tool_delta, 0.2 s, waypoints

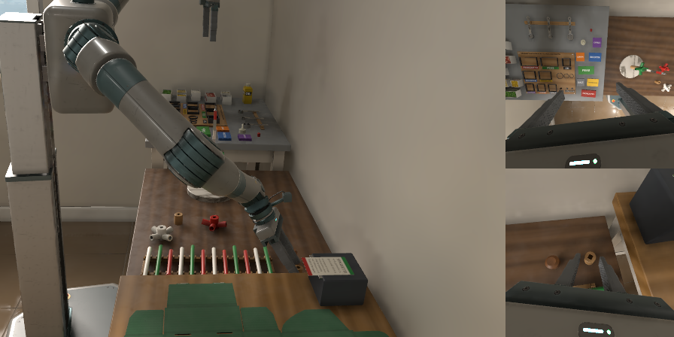R 179 764 1156, 56 82 -9, -16 0 -99, 46. L -162 253 2035, 0 100 0, 30 0 -95, 128. Base. Camera 803, 3 38 93, 100 -8 0

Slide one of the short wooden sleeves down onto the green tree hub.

R500500519500500500500 L500500500
